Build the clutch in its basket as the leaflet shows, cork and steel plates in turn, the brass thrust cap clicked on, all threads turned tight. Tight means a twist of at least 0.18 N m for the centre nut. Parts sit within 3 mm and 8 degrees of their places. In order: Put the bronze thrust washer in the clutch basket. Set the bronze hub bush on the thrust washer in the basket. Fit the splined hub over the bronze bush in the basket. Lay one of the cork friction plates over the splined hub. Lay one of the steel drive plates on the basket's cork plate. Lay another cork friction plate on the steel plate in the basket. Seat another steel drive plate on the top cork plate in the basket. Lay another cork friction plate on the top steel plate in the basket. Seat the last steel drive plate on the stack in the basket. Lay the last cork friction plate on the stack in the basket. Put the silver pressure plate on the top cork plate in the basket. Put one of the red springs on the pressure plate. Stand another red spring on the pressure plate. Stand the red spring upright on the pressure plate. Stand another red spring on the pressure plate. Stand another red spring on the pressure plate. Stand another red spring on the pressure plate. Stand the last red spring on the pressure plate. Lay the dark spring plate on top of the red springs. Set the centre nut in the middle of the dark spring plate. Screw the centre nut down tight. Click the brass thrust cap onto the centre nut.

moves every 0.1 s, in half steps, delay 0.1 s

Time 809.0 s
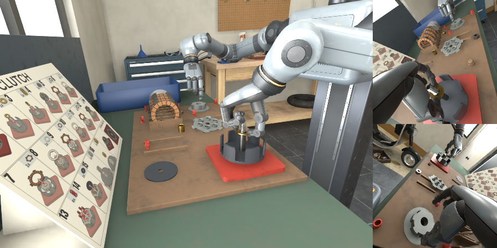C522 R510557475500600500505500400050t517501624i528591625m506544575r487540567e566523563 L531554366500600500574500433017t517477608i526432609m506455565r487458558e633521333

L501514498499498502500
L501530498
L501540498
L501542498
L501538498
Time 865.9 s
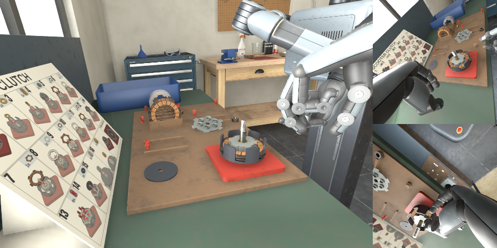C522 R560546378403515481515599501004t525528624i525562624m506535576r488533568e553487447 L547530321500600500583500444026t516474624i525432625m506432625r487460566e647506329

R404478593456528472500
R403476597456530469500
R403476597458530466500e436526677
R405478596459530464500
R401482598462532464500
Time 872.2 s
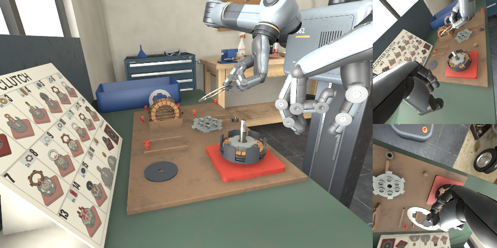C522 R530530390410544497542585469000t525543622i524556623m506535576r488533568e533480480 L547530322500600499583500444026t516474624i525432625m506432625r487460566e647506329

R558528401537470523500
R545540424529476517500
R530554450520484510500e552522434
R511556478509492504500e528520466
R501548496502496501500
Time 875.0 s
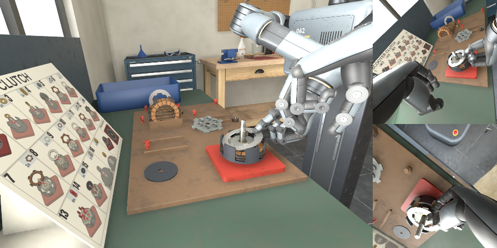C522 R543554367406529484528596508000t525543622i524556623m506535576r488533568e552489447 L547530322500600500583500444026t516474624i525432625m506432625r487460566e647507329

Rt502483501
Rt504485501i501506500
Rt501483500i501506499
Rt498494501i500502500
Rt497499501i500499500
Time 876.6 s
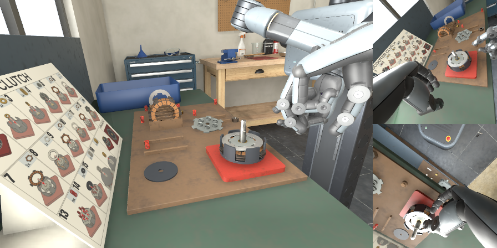C522 R558545373406530485530595501005t525527624i525562623m506535576r488533568e552486448 L547530321500600500583500444026t516474624i525432625m506432625r487460566e647507329

R415474576455530483500i500500501e416486617
R403474585447534480500
R401474591447538477500
R400476592449538474500
R399482589450536470500
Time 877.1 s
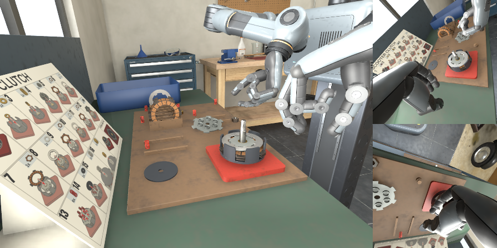C522 R534538394410544498539578451005t525527624i525562624m506535576r488533568e532484480 L547530322500600500583500444026t516474624i525432625m506432625r487460566e647507329

R397486590451536468500
R397490593453536466500e517518663
R396494594453534462500
R396498594456534459500
R398502591459532459500
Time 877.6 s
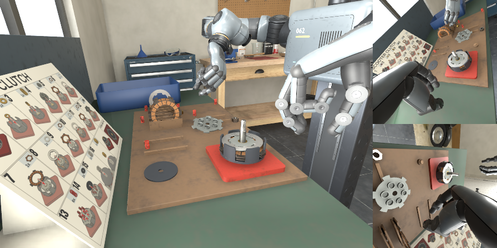C522 R507537419430571499535533412005t525527624i525562624m506535576r488533568e531490525 L547530322500600500583500444026t516474624i525432625m506432625r487460566e647507329

R409504579463528462500
R423508565470522470500
R442526536483512482500
R458542513493506492500
R471542498
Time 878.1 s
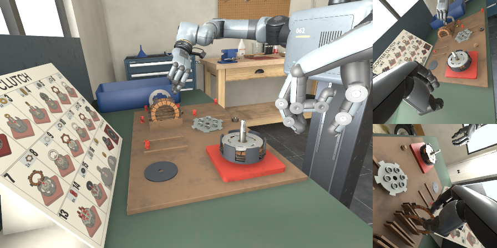C522 R487541434450586490521501402005t525527624i525562624m506535576r488533568e541491543 L547530322500600500583500444026t516474624i525432625m506432625r487460566e647507329

R482530497
R494514498500500500500
R499504502
hold
hold
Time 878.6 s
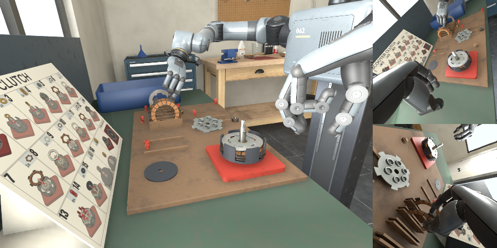C522 R483547434451587490521500402005t525527624i525562624m506535576r488533568e539494542 L547530322500600500583500444026t516474624i525432625m506432625r487460566e647507329

hold
Lt500505501i500495501m500503498
Lt500516502i502483502m500516486
Lt500529501i502474501m500521470
Lt501532498i503470498m500519460
Lt501524496i502479497m500508467
Lm500503484
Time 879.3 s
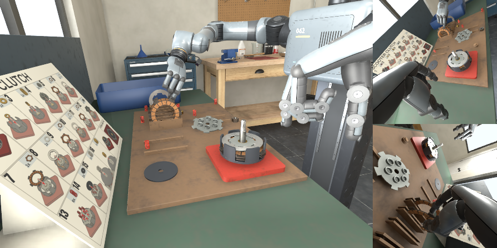C522 R483547434451587490521501402005t525527624i525562624m506535576r488533568e539494542 L547530322500600500583500444054t517501625i528405627m506454595r487460566e647507329

Lm500501494
Lm500500496
L499500502t499498501i499506501
L497502510500508500500t500492502i499512501
L493504522500516500500t500489502i499515501
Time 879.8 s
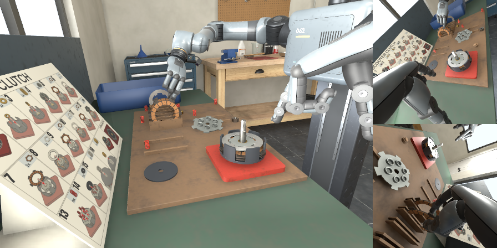C522 R483547434451587490521501402005t525527624i525562624m506535576r488533568e539494542 L547530322500600500583500444070t517513622i529397624m506456575r487460566e647507329

L487508538500528500500t500487501i499510500
L480512555500540500500
L473516572500552500500
L470518585500562500500t500503499i500502500
L465520596501572498500t500495501i499510500m500500499r500500499
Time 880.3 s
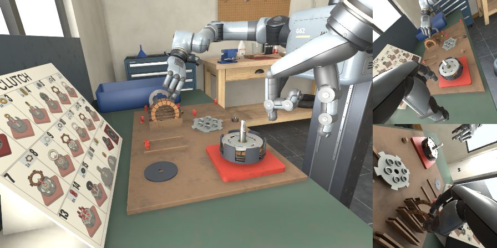C522 R483547434451587490521501402005t525527624i525562624m506535576r488533568e539494542 L542533334500600500562500421047t517497624i527412625m506456575r487460566e637511330

L463522602501574498500t500498500i500501500m500501500r500500501
L465522599500570500500t500494500i500504500r500501500
R500500500 L471520588500564500500t500500499i501495500m500500501r500500501e422502533
L476524572502552501500e439490527
L480530553502540501500e456490522
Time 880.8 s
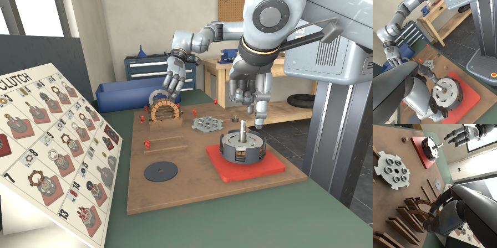C522 R483547434451587490520501402005t525527624i525562624m506535576r488533568e539494542 L533539360500600500501500400041t517494624i527416625m506457575r487460567e614515338

L490544530500522500500i500498500
L497554510500508500500
L500554500
L501542498
L500524500
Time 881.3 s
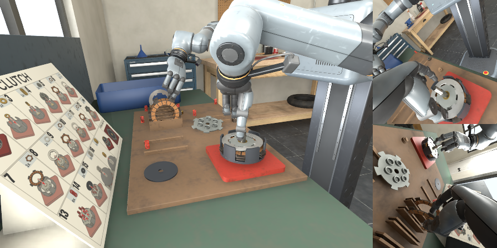C522 R483547434451587490521500402005t525527624i525562624m506535576r488533568e539494542 L530550367500600501482501402045t517496624i527412625m506456575r487460567e608517341

hold
hold
hold
hold
hold
L500502500
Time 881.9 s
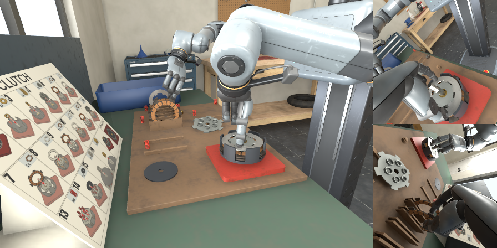C522 R483547434451587490521501402005t525527624i525562624m506535576r488533568e539494542 L530554367500600501482501402045t517496624i527412625m506456575r487460567e608518342

L502506501
L502510501
L500510500
L500508500
L500500500
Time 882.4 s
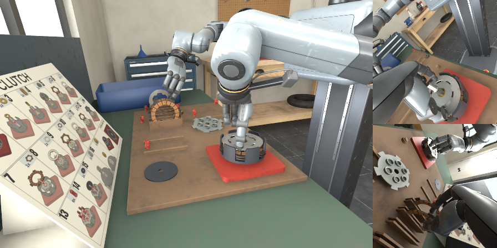C522 R483547434451587490521501402005t525527624i525562624m506535576r488533568e539494542 L530556367500600501482501402045t517496624i527412625m506456575r487460567e609519342

hold
hold
hold
hold
hold
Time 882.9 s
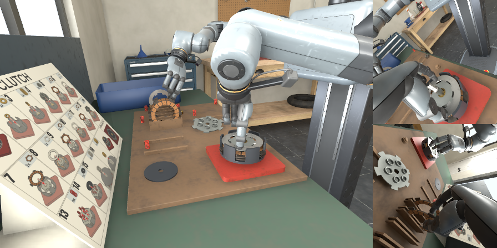C522 R483547434451587490521501402005t525527624i525562624m506535576r488533568e539494542 L530556367500600501482501402045t517496624i527412625m506456575r487460567e609519342

Li500501500
L502500501
L502502501
L502502501
L503502502
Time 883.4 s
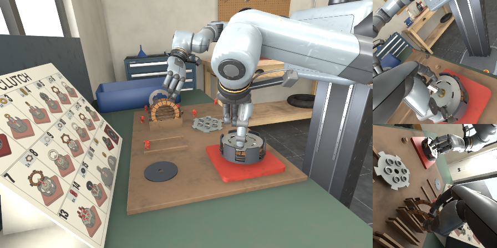C522 R483547434451587490521500402005t525527624i525562624m506535576r488533568e539494542 L530556367500600501482501402045t517496624i527412625m506456575r487460567e609519342

hold
hold
Li500499500
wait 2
L500504500
L500508500i500498499
L500512500
L500514500i500498500
L500500500t500499500
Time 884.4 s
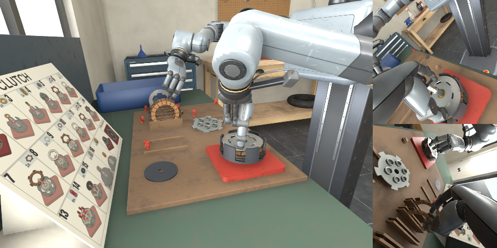C522 R483547434451587490521500402005t525527624i525562624m506535576r488533568e539494542 L530556368499600501482501402045t517496623i527413624m506456575r487460567e609519342

hold
hold
Li500501500
hold
hold
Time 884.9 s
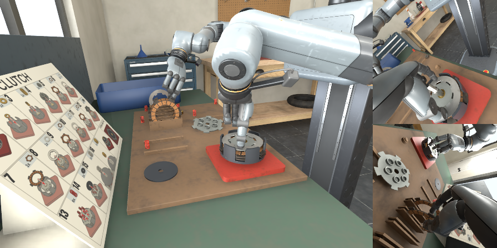C522 R483547434451587490521501402005t525527624i525562624m506535576r488533568e539494542 L530556368500600501482501402045t517495623i527411625m506456575r487460567e609519342

L500478500
L500454500
L500432500499502502500
L501424498499498502500e494456491
L503430490500486500500e509448482
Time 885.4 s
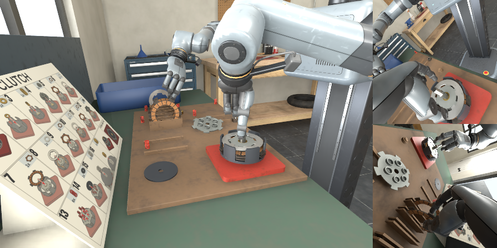C522 R483547434451587490521501402005t525527624i525562624m506535576r488533568e539494542 L530547368499600500482500402045t517495623i527412625m506456575r487460567e608516341

L507446475500474500500
L507466458500458500500
L510480444500444500500
L512488434500432500500
L513486430502426501500
